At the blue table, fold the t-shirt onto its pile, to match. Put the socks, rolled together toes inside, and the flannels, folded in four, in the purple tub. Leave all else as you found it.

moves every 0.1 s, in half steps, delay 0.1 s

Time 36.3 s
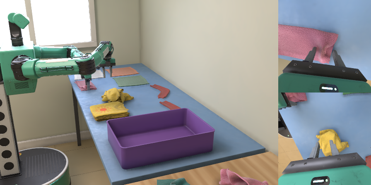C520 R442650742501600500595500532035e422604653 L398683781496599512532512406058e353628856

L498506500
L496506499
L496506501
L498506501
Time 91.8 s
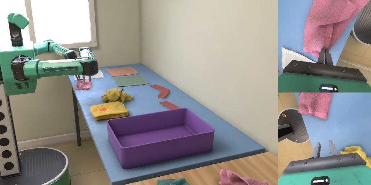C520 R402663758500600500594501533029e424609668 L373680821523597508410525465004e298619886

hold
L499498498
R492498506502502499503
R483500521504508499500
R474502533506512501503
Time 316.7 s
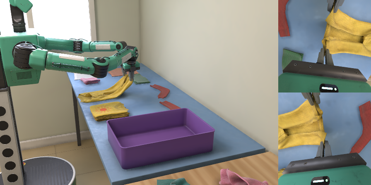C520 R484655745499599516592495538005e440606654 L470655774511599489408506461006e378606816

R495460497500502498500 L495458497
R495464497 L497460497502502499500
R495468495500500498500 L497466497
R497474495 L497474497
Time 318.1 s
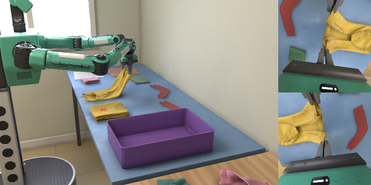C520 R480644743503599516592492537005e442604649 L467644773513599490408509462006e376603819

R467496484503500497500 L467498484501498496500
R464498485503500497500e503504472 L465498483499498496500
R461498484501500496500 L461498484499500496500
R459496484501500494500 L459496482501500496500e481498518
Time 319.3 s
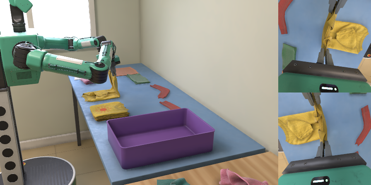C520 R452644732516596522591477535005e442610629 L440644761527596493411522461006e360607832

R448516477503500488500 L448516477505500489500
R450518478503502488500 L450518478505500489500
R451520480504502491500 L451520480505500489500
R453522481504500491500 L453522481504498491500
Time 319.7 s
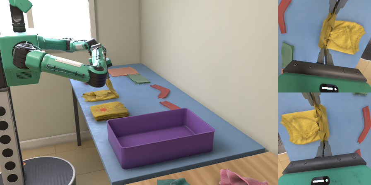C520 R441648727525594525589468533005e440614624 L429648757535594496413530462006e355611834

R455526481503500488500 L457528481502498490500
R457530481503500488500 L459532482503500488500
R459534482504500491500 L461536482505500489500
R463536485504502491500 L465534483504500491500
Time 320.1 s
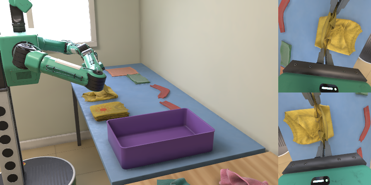C520 R432654723532591527586460532004e438619620 L420655753542591498416539462006e351616835

R466538486502502490500 L467536484504500491500e488520499
R468536486502500490500 L470536487502498490500
R472534487502500490500 L474534490502498490500
R474532488504500493500 L474532490504500493500
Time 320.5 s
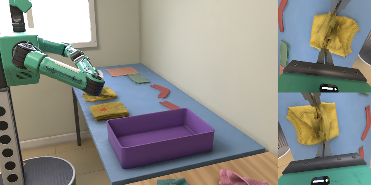C520 R425663720539587529583453530004e435625619 L413663750549587501419545462006e348621834

R478532491503500495500 L478532491504500493500
R480532491501502494500 L480530491502500492500
R481528491502502492500 L483530492501500494500
R483526494501500494500 L485528494503498495500
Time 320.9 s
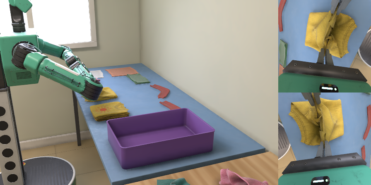C520 R420670719543585530581448529004e433630618 L408670748554584502422551463006e345627833

R485526492501500494500e495510497 L487526495503498495500
R487522493 L489520495501500496500
R493512496502500499500 L491512496500500498500
hold
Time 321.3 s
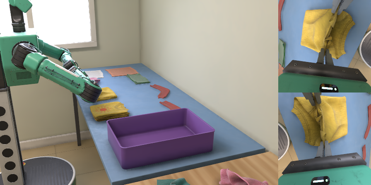C520 R417675717546583531579446528004e432632617 L406675747556583504424553463006e343630832

hold
hold
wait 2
R500498500 L500500500
hold
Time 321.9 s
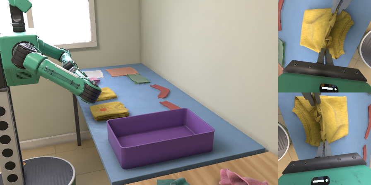C520 R417675717546583532579445528004e432632617 L406676747556583504424554463006e343630832

hold
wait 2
R499498498500500500505 L500496500500500500504
R499496498498500500513 L502494500500500500512
R497496497 L500494500500500502500
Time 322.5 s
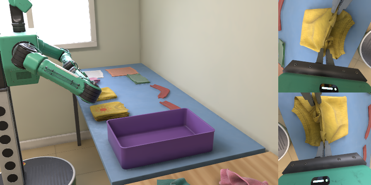C520 R418675717546583531579445528017e432632617 L406675747556583504424553463018e343630832

R496496499500500500509 L500494500500502502508
R494498499
R495498497500500502500 L499498498500500502500
R491498496496498507500 L493498496498500508500
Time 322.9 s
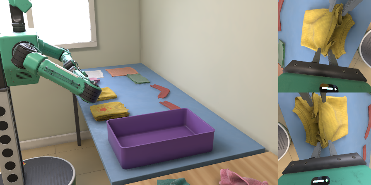C520 R417675717546583531579446528026e432632618 L406675747555583503423552463026e344629833

R487498493495498513500 L487498493497502514500
R481498491496500516500 L480498491494502515500
R476498490496500516500 L476498488494500515500
R476498490494498517500 L476498488494500515500
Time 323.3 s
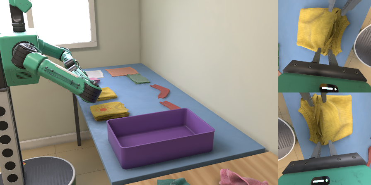C520 R413675716536589528584456531026e432632617 L403675746546589500418542462026e344628833

R478498491494498515500 L478498491494502517500
R480498491494498515500 L478498491494502515500
R480498491494498515500 L480496491497502514500e510490500
R481494491495500513500 L481494491497502514500
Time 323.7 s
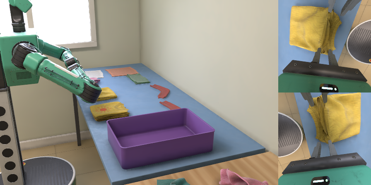C520 R409675714525594525588468534026e432632616 L398674744535593496413531462026e346627833

R483492492495500513500 L485492492494500515500
R487492495495498513500 L487492495495500513500
R493490496497498512500 L491490496497502512500
R495482497498500510500 L495482497498502510500
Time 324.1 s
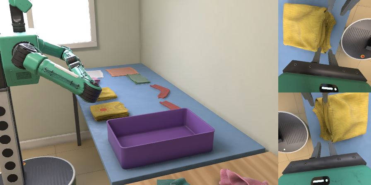C520 R406673713516596522591477536026e432631616 L396673743526596493410521462026e347625833

R495476497496500509500 L497476497496500509500
R496472499496500509500 L496472499496500509500
R496470499498500508500 L496470499498500508500
R498480500 L499478498
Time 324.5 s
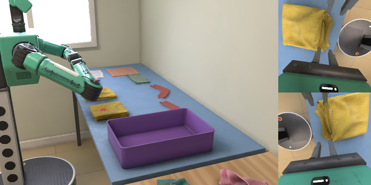C520 R406667713509598519592484536026e434628617 L395667743519598490409514461026e349622833

R498492500 L499492498
hold
hold
R501496496500492500500 L498496501500506500500
R505494495500486498500 L499494506500514498500
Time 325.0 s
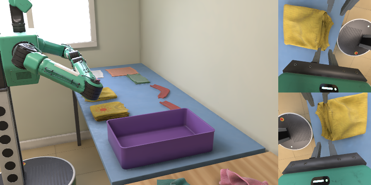C520 R406666713509598519592485537026e434627617 L395666743519598490408514462026e349622834

R507492496500484498500 L500492508500518498500
R506492493500482498500 L500492510500518498500
R508492494501480496500 L502492511501520496500
R508494494501480496500 L502494509501522496500
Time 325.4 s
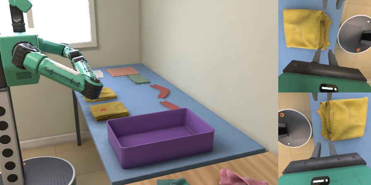C520 R407665711508598521586483548026e435625615 L396665745519597488404515475026e346619836

R507494496500478498500 L502494511503524497500
R509492496502474499500 L502494511503524497500
R511492496503474497500 L502494509501526496500
R509494496501472496500 L504494511501528496500
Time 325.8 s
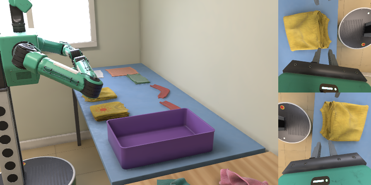C520 R410664711505597523575481563026e435622611 L396664747519597486402518493026e344616838

R509496496501472496500e505478487 L504494511501528494500
R509496498503470497500e504480484 L504496509503530495500
R511494498503470497500 L504496507503532497500
R511496498501470496500 L505496505501532496500
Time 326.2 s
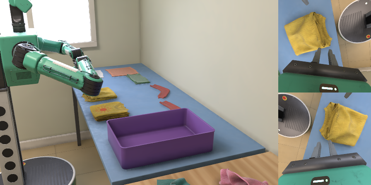C520 R412663710503597525559478578026e436618608 L398663750519597483404522515026e341614840

R510498500501468496500 L505498505501532494500
R510498500503468497500 L505498505501532494500
R508498500503468497500 L507498506503532495500
R508498502501468494503 L507498504503532497503
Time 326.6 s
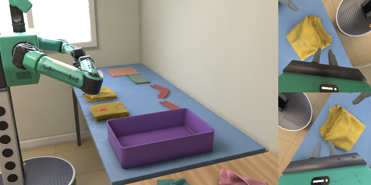C520 R415663711499596527538476589026e436616606 L399663751518596479411525539026e340612841

R509500504501468494500 L508500502501532496500e501488502
R509502504503468497500 L508502502501530494503
R507506504503468497500 L506506499501530494500
R507508506503470495505 L507510498501528496503
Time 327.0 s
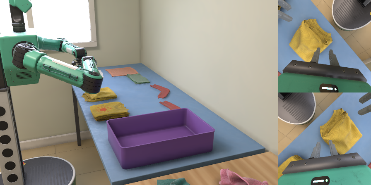C520 R417663712495596527514474595029e436614606 L401663752516596477424527559031e340610842

R506510508501472494500 L509512496501528496500
R506514510501472496500 L507512496501528496500
R504516509503472497500 L507514496503524497500
R502514509503474497504 L507514496503524495504
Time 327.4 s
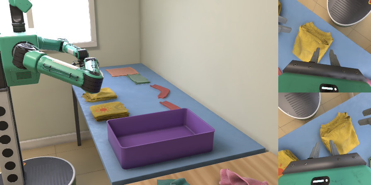C520 R418666714493596527492472596034e437615608 L403667752514596474439528574034e341611841

R504514507501476496500 L507514496501522494500
R504514509501478496500 L507516496501520496500
R502514509503480497500 L506514493500520498500
R500514508502482499503 L506512493500518498503
